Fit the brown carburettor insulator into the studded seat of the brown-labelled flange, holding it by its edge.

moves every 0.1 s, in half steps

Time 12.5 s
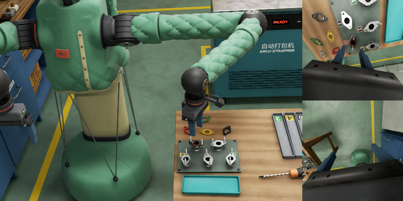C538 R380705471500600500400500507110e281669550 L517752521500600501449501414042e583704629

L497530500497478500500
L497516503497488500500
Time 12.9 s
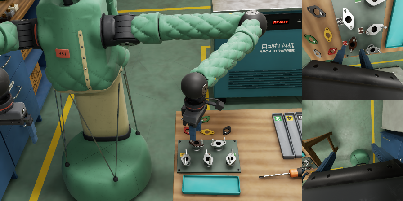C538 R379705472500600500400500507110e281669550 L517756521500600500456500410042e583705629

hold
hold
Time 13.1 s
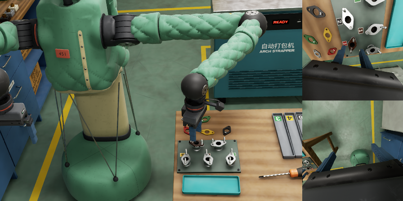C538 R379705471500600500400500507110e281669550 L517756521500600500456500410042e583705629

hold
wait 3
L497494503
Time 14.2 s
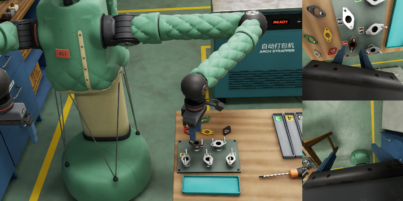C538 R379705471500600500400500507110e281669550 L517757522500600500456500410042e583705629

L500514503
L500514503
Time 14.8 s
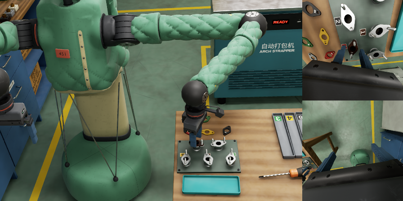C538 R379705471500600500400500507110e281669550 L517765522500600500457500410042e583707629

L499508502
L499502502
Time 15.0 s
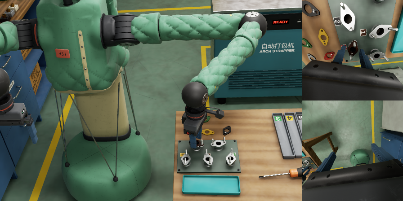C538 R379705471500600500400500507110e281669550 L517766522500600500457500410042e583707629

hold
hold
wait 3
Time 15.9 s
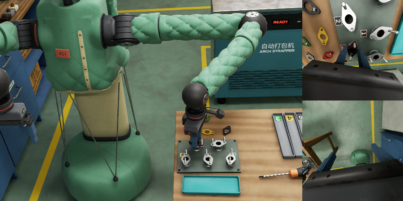C538 R379705471500600500400500507110e281669550 L517766521500600500461500408032e583707629

hold
L497500503
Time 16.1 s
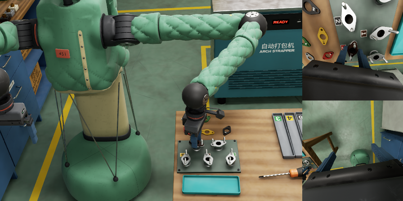C538 R379705471500600500400500507110e281669550 L517766521500600500461500408032e583707629

hold
L499500502
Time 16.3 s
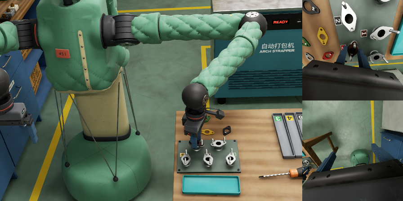C538 R379705471500600500400500507110e281669550 L517767521500600500461500408033e583707629

hold
hold
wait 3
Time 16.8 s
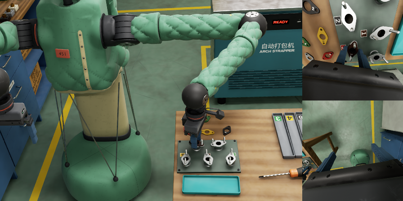C538 R379705471500600500400500507110e281669550 L517767521500600500461500408033e583707629

L499498502500500500467
hold
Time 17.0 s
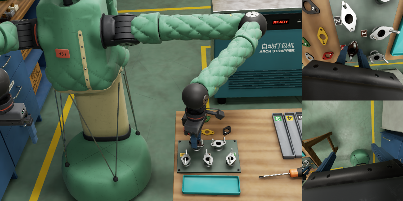C538 R379705471500600500400500507110e281669550 L517767521500600500461500408031e583707629

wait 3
L499494502
L499488502
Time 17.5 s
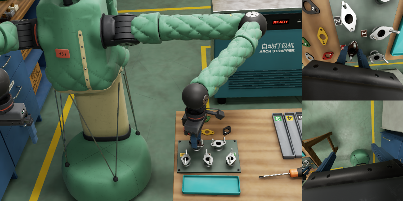C538 R379705471500600500400500507110e281669550 L517766521500600500461500408031e583707629

L499480502
L499474502
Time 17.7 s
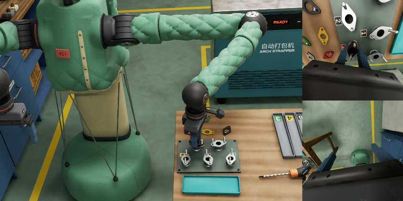C538 R379705471500600500400500507110e281669550 L517765521500600500461500408031e583706629

L499472502
L499470502
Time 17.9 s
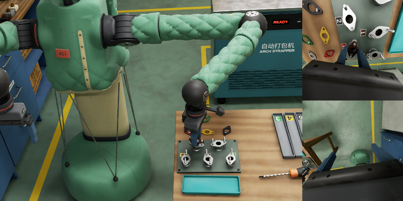C538 R379705472500600500400500507110e281669550 L517762521500600500461500408031e583706629

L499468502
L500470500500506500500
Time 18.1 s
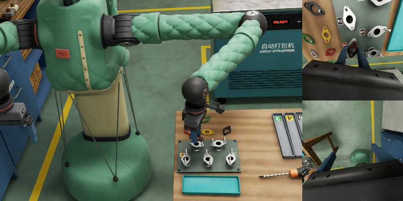C538 R379705471500600500400500507110e281669550 L517759521500600500461500408031e583705629

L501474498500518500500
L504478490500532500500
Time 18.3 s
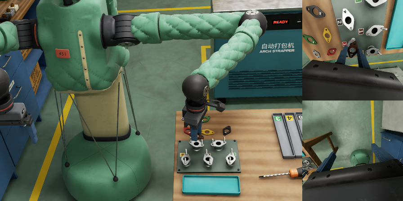C538 R379705471500600500400500507110e281669550 L517757521500600500455500410031e583705629

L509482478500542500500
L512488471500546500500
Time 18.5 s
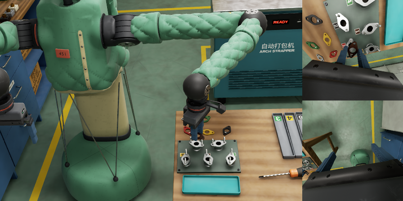C538 R379705472500600500400500507110e281669550 L518755518499600500442500419031e582703627

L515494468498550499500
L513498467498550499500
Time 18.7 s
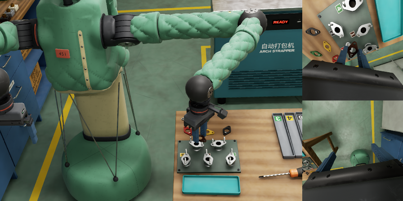C538 R379705471500600500400500507110e281669550 L520755514500600500427500431031e582701625

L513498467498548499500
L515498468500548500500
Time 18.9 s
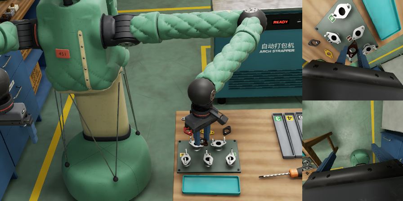C538 R379705471500600500400500507110e281669550 L522755510500600500416500446031e581699623

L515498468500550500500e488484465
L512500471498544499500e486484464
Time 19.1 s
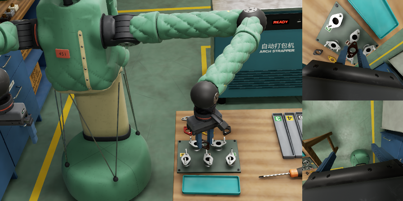C538 R379705471500600500400500507110e281669550 L524755507500600500407500463031e580697620

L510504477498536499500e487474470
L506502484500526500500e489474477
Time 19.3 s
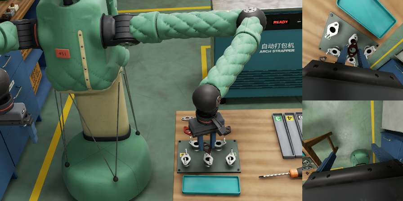C538 R379705471500600500400500507110e281669550 L525756504500600500403500477031e579695618

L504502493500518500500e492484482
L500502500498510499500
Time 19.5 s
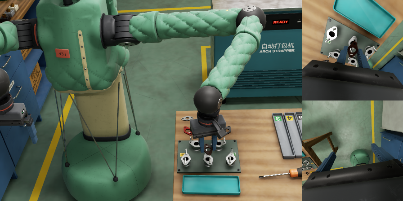C538 R379705471500600500400500507110e281669550 L525757502500600500401500484031e579694618

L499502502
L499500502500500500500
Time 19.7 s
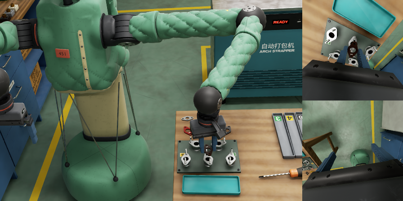C538 R379705472500600500400500507110e281669550 L526757502500600500401500486031e579694618

hold
hold
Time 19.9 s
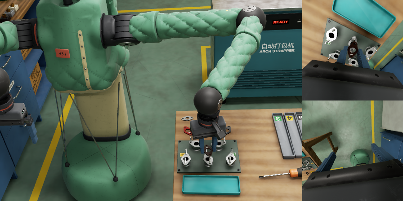C538 R379705471500600500400500507110e281669550 L526758502500600500401500486031e579694618

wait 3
L499498502
L497500500500498500500
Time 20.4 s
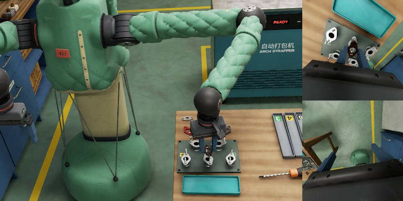C538 R379705471500600500400500507110e281669550 L526758502500600500401500485031e579694617

L498502499500494500500
L498504499500494500500
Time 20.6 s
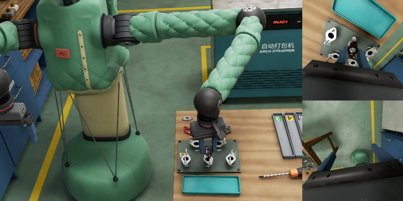C538 R379705471500600500400500507110e281669550 L525758502500600500401500484031e578694617

L500504500500496500500
L499504502
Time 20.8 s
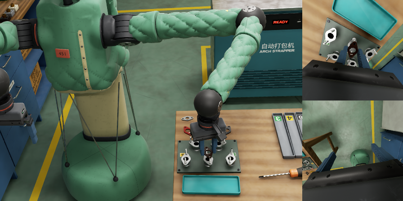C538 R379705471500600500400500507110e281669550 L526759501500600500402500482031e578694617

L499502502
L500500503
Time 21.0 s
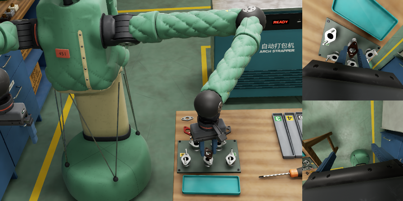C538 R379705471500600500400500507110e281669550 L526760501500600500402500482031e578694617

L500498503
L497498503
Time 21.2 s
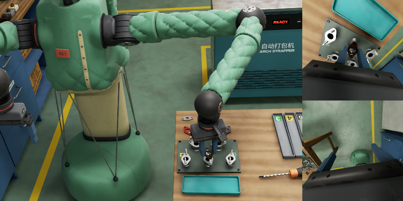C538 R379705471500600500400500507110e281669550 L526760501500600500402500482031e578694617

hold
L496500502
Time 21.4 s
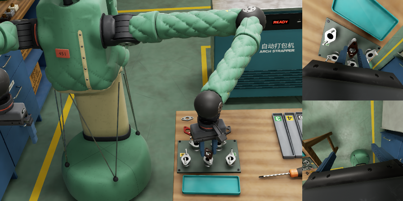C538 R379705471500600500400500507110e281669550 L526760501500600500402500482031e578694617

hold
L499500502
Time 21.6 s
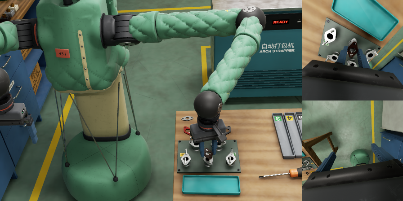C538 R379705472500600500400500507110e281669550 L526761501500600500402500482031e578694617

L500500500
L500500503
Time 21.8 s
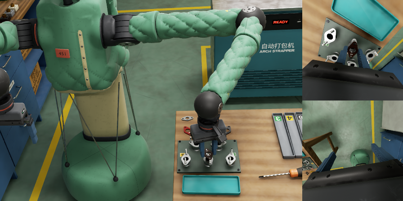C538 R379705471500600500400500507110e281669550 L526761501500600500402500482031e578694616

L500498503
L499500502
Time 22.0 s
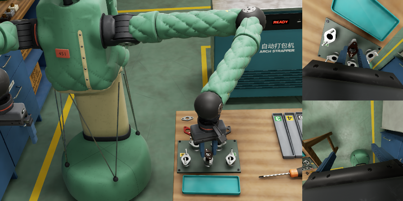C538 R379705471500600500400500507110e281669550 L526761501500600500402500482031e578694617

L497502503
L497504503
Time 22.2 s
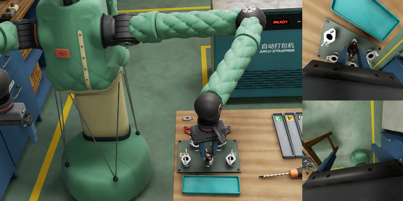C538 R379705471500600500400500507110e281669550 L526762501500600500402500482031e578694616

L499506502
L497506503
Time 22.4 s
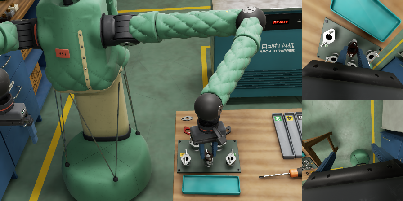C538 R379705471500600500400500507110e281669550 L526763501500600500402500482031e578694616

L497506503
L499508502
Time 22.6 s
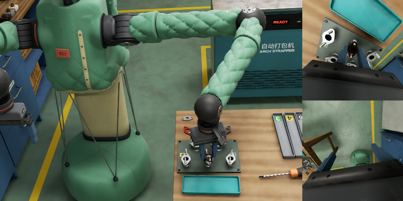C538 R379705471500600500400500507110e281669550 L526764501500600500402500482031e578694616

L499508502
L497506503
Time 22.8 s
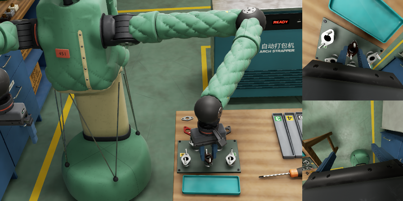C538 R379705471500600500400500507110e281669550 L526766501500600500402500482031e578694616

L497506503
L499504502
